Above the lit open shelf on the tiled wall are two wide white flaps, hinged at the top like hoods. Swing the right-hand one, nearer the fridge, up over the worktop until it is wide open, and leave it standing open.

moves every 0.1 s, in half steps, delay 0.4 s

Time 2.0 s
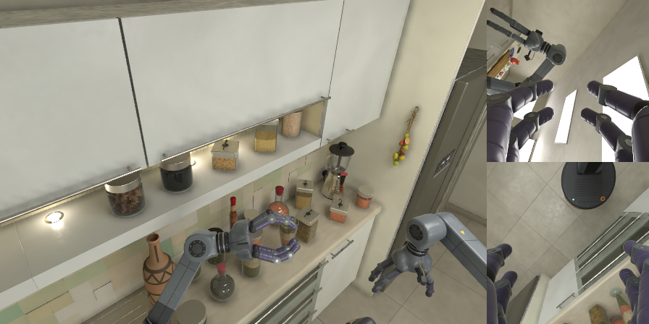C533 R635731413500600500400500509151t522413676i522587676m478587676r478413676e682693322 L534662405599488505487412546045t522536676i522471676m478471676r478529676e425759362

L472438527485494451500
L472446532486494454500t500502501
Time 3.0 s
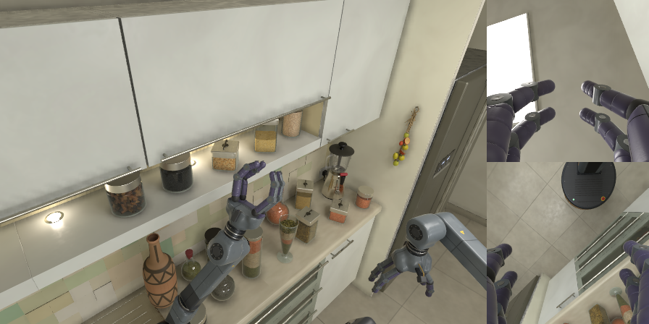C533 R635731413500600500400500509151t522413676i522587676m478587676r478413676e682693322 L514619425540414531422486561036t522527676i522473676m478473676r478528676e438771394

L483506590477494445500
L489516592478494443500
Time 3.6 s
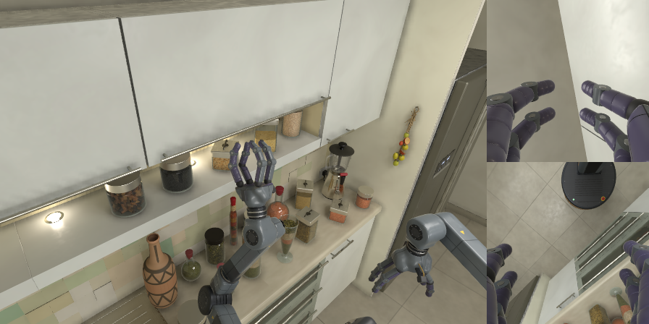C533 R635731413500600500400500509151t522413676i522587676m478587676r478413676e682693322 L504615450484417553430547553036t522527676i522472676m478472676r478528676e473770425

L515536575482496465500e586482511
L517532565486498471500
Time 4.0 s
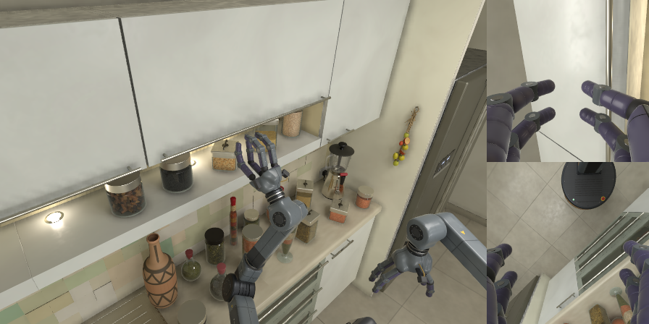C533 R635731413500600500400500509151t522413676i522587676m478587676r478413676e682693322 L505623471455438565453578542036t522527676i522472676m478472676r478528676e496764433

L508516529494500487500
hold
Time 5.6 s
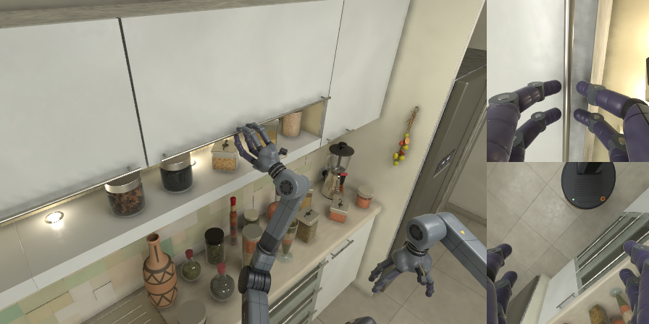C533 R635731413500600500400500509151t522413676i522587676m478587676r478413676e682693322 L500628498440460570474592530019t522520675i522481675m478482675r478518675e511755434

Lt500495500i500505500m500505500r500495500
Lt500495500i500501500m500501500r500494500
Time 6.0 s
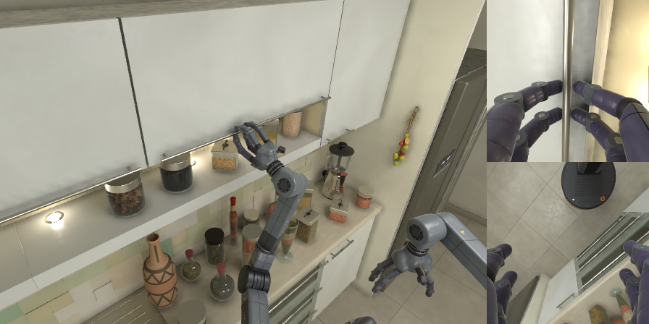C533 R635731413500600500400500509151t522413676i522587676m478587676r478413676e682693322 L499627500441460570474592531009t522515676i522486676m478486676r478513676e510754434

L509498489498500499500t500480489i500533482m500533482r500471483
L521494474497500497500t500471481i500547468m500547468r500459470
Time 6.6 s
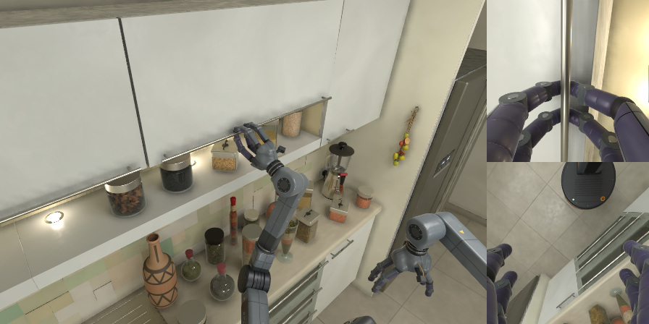C533 R634731414500600500400500509151t522413676i522587676m478587676r478413676e682693322 L499626499440461570475592530000t522502672i522495674m478492675r478503673e511754434

L572466419486500488500m500543470
L571460421486500488500t500482489i500537475m500538476r500469479
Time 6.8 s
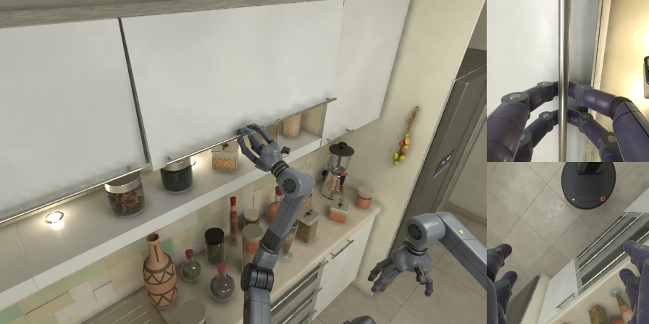C533 R634731414500600500400500509151t522413676i522587676m478587676r478413676e682693322 L501626496440464571477593528000t522501671i522493675m478493674r478502673e514752434

L563460429489500489500t500496499i500516492m500517493r500489495
L553462439490500492500t500509503i500496500m500497500r500507502
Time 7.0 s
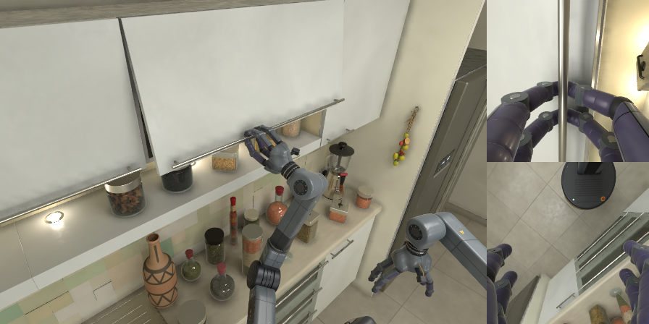C533 R634731413500600500400500509151t522413676i522587676m478587676r478413676e682693322 L510624486438470573481596523000t522501671i522492675m478492675r478503673e519747433

L544470449493500495500t500518503i500487500m500488500r500516502
L540480454t500519503i500485500m500486500r500518502
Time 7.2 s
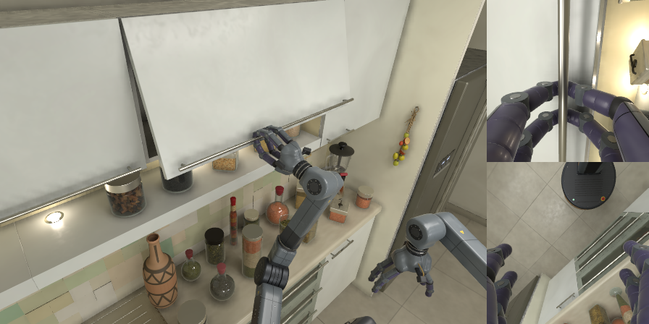C533 R634731413500600500400500509151t522413676i522587676m478587676r478413676e682693322 L517620478437478574485597517000t522501672i522492676m478492675r478503673e526739431

L540492454502502501500t500514502i500487500m500487500r500516502
L538502453505500504500i500493500m500493500r500510501e505504498
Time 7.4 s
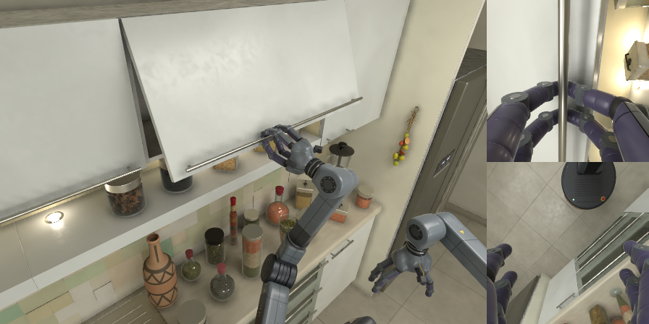C533 R635731413500600500400500509151t522413676i522587676m478587676r478413676e682693322 L523616471436483575489599513000t522502672i522492676m478491676r478504674e532731427

L528522464511500509500i500498500m500498500r500503500e493536519
L513544479516500513500
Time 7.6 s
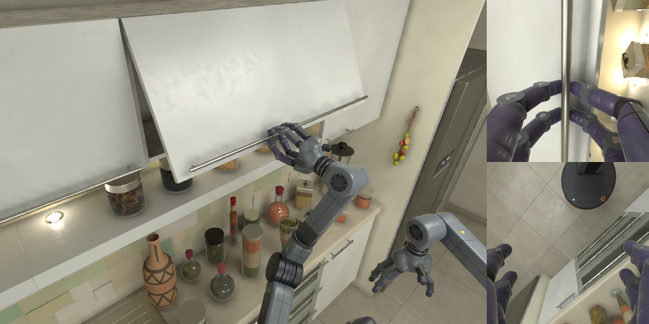C533 R635731413500600500400500509151t522413676i522587676m478587676r478413676e682693322 L527613466436486575490599511010t522514675i522485676m478484676r478513675e536725423

L498564499520500519500
L486572514525498523500r500499500
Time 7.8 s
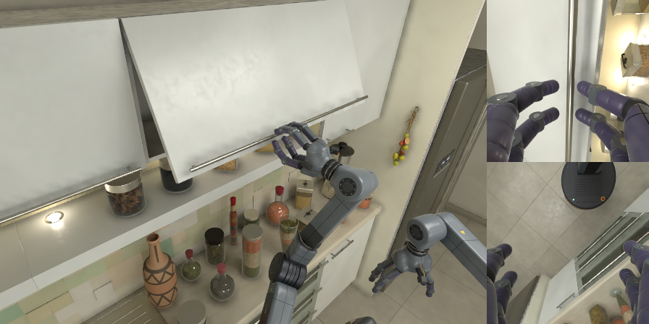C533 R635731413500600500400500509151t522413676i522587676m478587676r478413676e682693322 L531613462436485575490599511024t522521676i522478676m478478676r478521676e538723422

L472572527529496525500
L460568540529496525500
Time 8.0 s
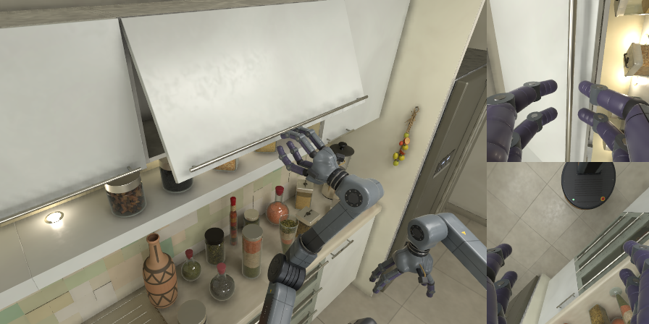C533 R635731413500600500400500509151t522413676i522587676m478587676r478413676e682693322 L535616456437477574486597517029t522524676i522476676m478476676r478525676e538726423

L450558549531496525500
L446546554532496528500
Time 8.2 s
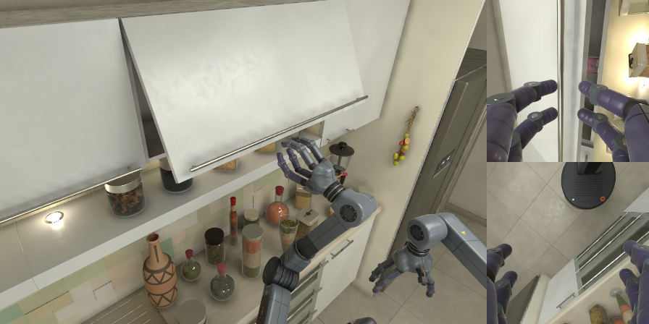C533 R635731413500600500400500509151t522413676i522587676m478587676r478413676e682693322 L535623456440466572478594526028t522524676i522476676m478476676r478524676e534737428

L441532560532496528500e366578480
L438516568532494528500
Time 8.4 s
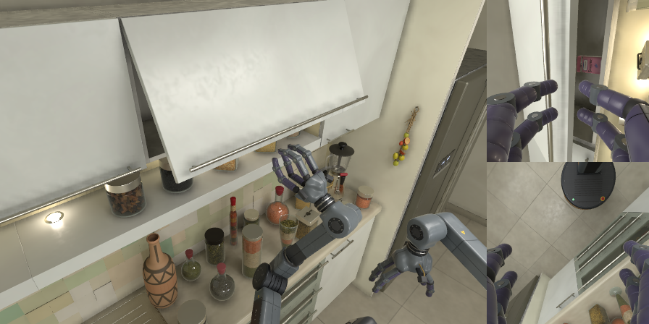C533 R635731413500600500400500509151t522413676i522587676m478587676r478413676e682693322 L532628459442456568471590533028t522524676i522476676m478476676r478524676e525752433

L440488564528494526500
L447462556525496523500
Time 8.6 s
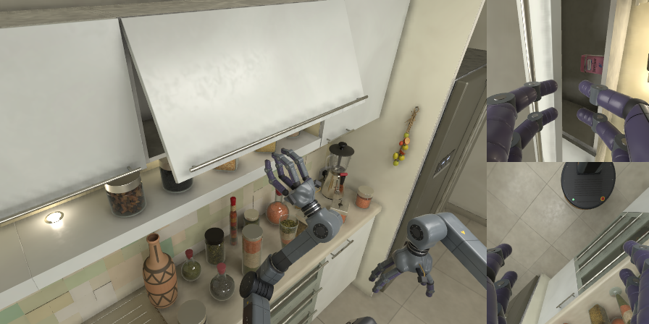C533 R635731413500600500400500509151t522413676i522587676m478587676r478413676e682693322 L526636465447440560460580545028t522524676i522476676m478476676r478524676e513765435

L466442536520496519500
L485432516514498514500
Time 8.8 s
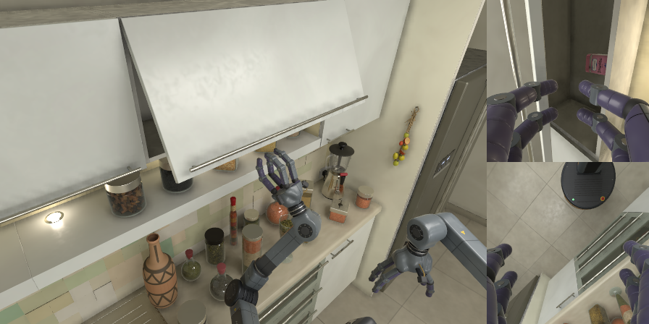C533 R635731413500600500400500509151t522413676i522587676m478587676r478413676e682693322 L520638472453428551451569553028t522524676i522476676m478476676r478524676e499775433

L503432493510498508500
L519438475506498507500e510454508
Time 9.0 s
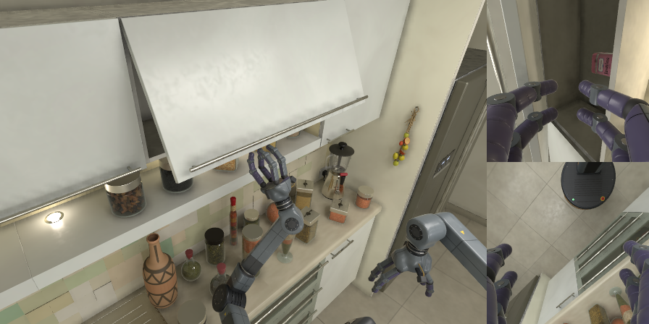C533 R634731413500600500400500509151t522413676i522587676m478587676r478413676e682693322 L514636479459419542444559559028t522524676i522476676m478476676r478524676e487777430

L532442457504500506500e516458509
L540450445m500496501e526466510
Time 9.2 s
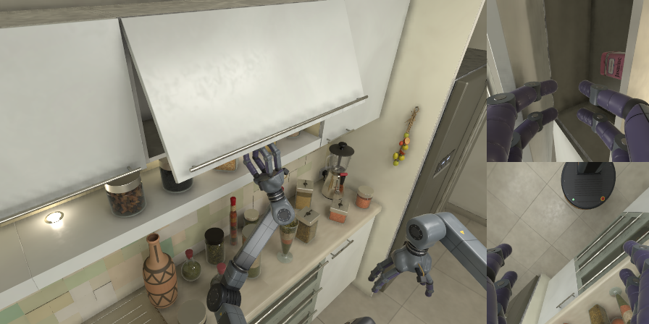C533 R634731413500600500400500509151t522413676i522587676m478587676r478413676e682693322 L511631482463415537441552561028t522524676i522476676m478476676r478524676e482774428

L544454438501500503500m500496501
L547458437m500495501
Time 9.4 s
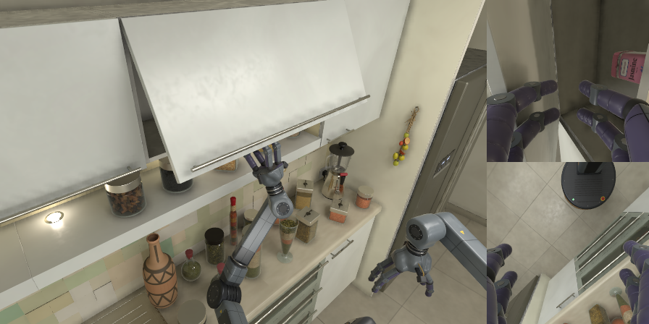C533 R635731414500600500400500509151t522413676i522587676m478587676r478413676e682693322 L512622481466412532438547563028t522524676i522476676m478479675r478524676e482769429

L550454436500498500500
L553446433m500495501
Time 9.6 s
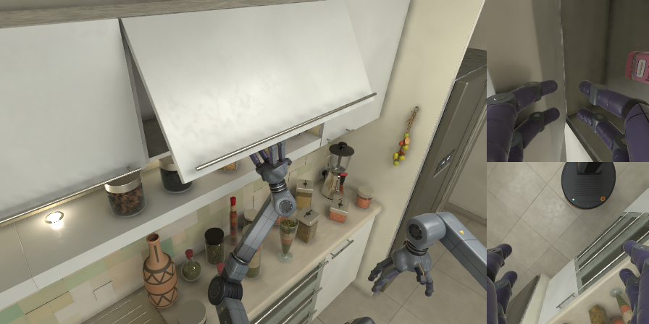C533 R634731414500600500400500509151t522413676i522587676m478587676r478413676e682693322 L515616476468410531437544564028t522524676i522476676m478479675r478524676e483765430

L554434429498498499500m500494501
L556422426e556428501
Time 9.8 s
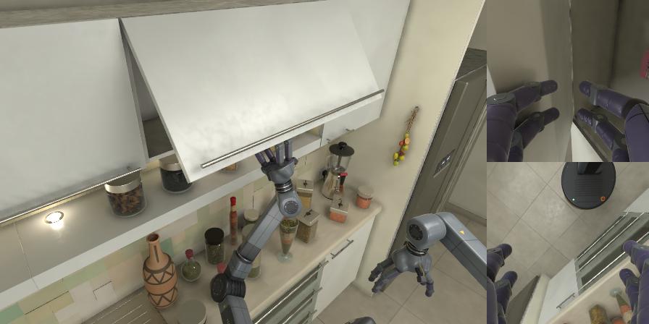C533 R635731413500600500400500509151t522413676i522587676m478587676r478413676e682693322 L520612470469410530437543564028t522524676i522476676m478479676r478524676e486762431

L556412426500498500500e554416494
L553406427500498500500m500493501
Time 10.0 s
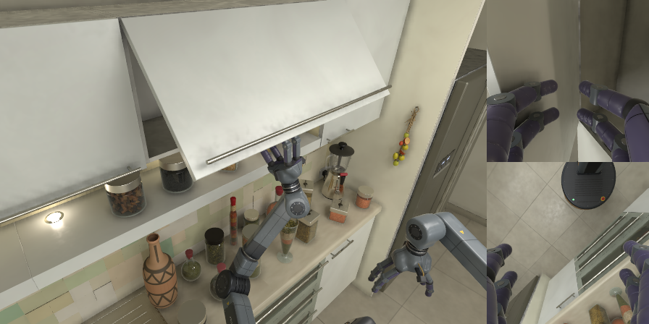C533 R634731414500600500400500509151t522413676i522587676m478587676r478413676e682693322 L524608465468410530436543564028t522524676i522476676m478478676r478524676e491758432

L549400431m500492501
L544396438497498501500
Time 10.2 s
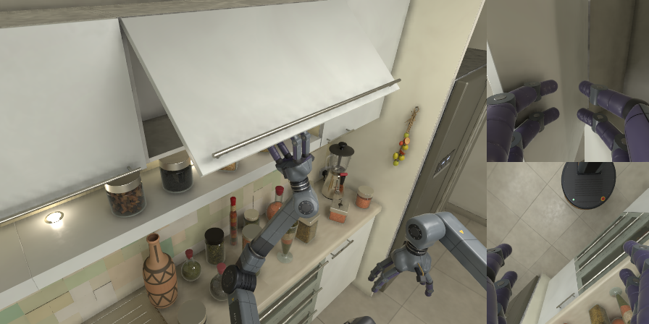C533 R634731414500600500400500509151t522413676i522587676m478587676r478413676e682693322 L530600457468410530436544563028t522524676i522476676m478479676r478524676e496752433

L540390445
L533388451499498502500m500493502
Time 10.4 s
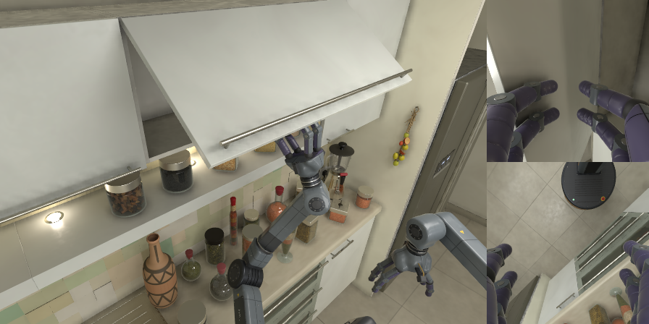C533 R635731414500600500400500509151t522413676i522587676m478587676r478413676e682693322 L536590450468410529435544563028t522524676i522476676m478479676r478524676e502743432

L525396458m500493502
L520410467m500493502
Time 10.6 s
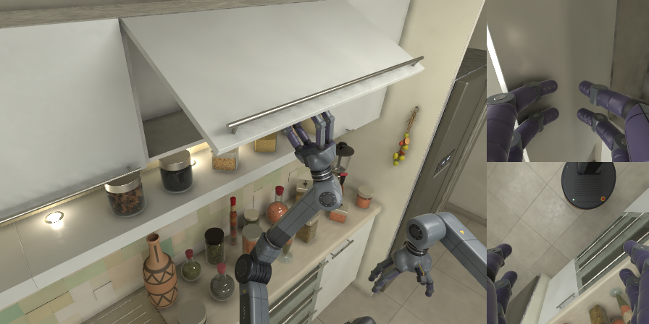C533 R635731414500600500400500509151t522413676i522587676m478587676r478413676e682693322 L541579443467410530435544562028t522524676i522476676m478478675r478524676e509733430

L512430477499498502500
L507450483
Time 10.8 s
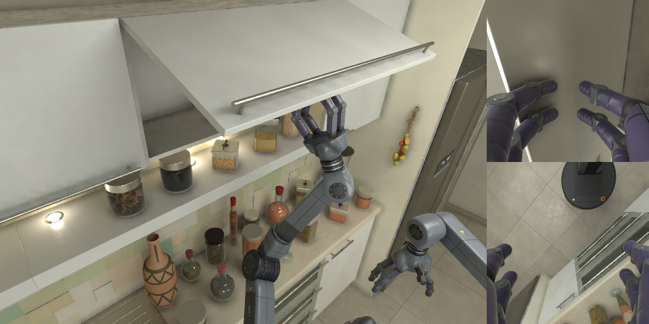C533 R635731414500600500400500509151t522413676i522587676m478587676r478413676e682693322 L545567438467410530434544561028t522524676i522476676m478477675r478524676e516723426

L504472491
L502488494
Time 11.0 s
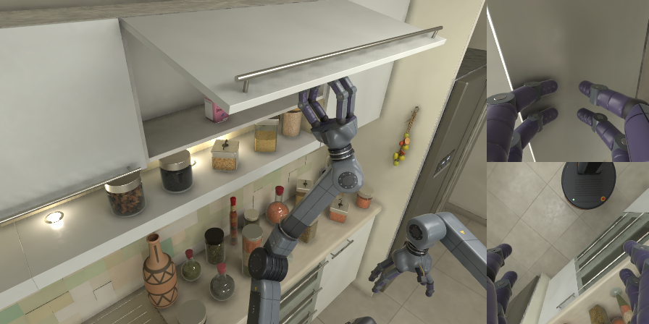C533 R635731413500600500400500509151t522413676i522587676m478587676r478413676e682693322 L547556434467410529434544561028t522524676i522477676m478477676r478524676e521713419

hold
hold
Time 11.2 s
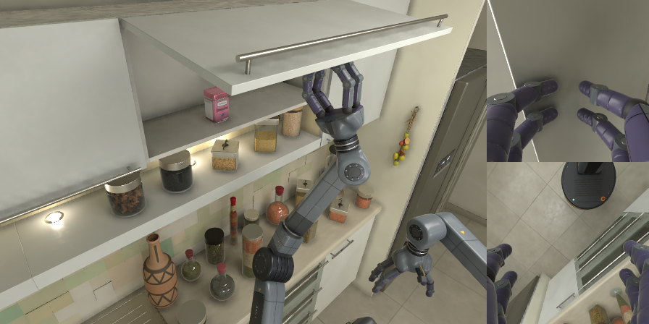C533 R635731413500600500400500509151t522413676i522587676m478587676r478413676e682693322 L548549432467410529433544560028t522524676i522477676m478476676r478524676e524706414

L504520495t500506500i500493500m500487501r500506500
L506546491t500515500i500485500m500476500r500515500e485534533
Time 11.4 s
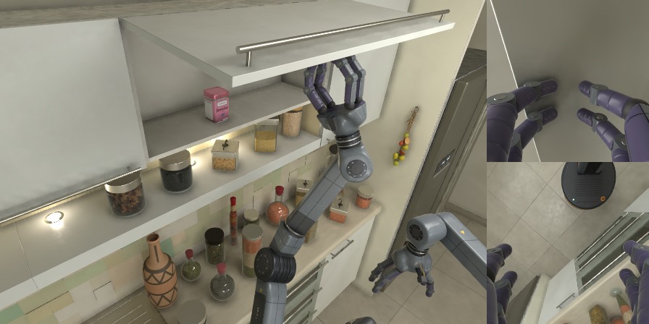C533 R635731413500600500400500509151t522413676i522587676m478587676r478413676e682693322 L549547432467410529433544560028t522524676i522477676m478476676r478524676e525703411

L510572491t500515500i500485500m500485499r500515500e480552544
L510588491m500494499e481564548
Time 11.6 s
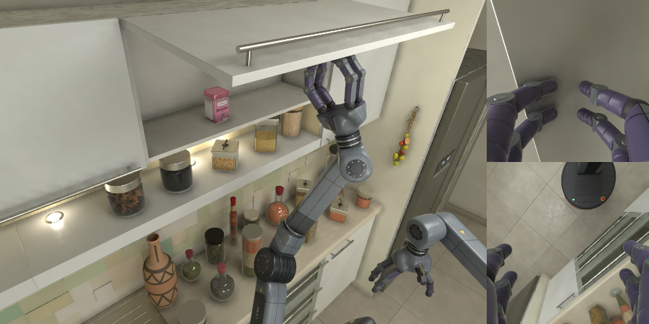C533 R635731413500600500400500509151t522413676i522587676m478587676r478413676e682693322 L549547432467410529433544560028t522524676i522477676m478476676r478524676e525703411

L508594490m500502500
L509590489m500503500
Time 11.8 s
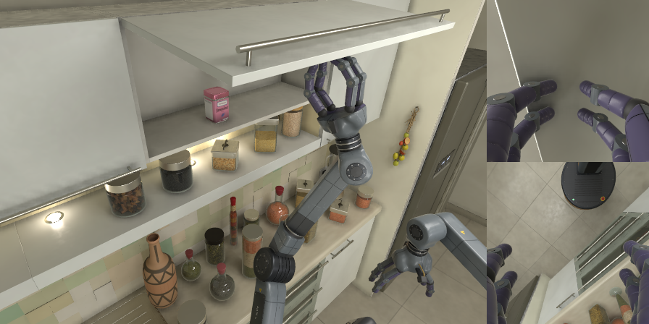C533 R635731413500600500400500509151t522413676i522587676m478587676r478413676e682693322 L549549431468410529433543560030t522525676i522476676m478471677r478524676e525704413

L510580487
L510568487
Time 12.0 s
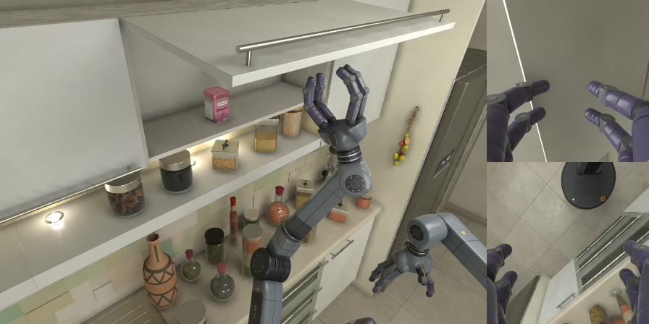C533 R635731413500600500400500509151t522413676i522587676m478587676r478413676e682693322 L551559429468410529433543560055t522538676i522463676m478457676r478537676e522710418

L508548490
L504530495
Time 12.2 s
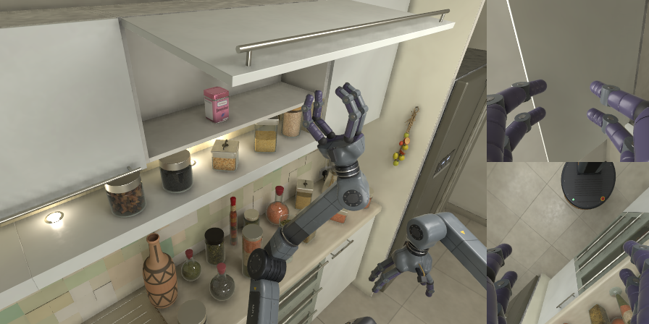C533 R635731413500600500400500509151t522413676i522587676m478587676r478413676e682693322 L552570428468410530433543560059t522540676i522461676m478459676r478539676e520718423

L501514498
hold
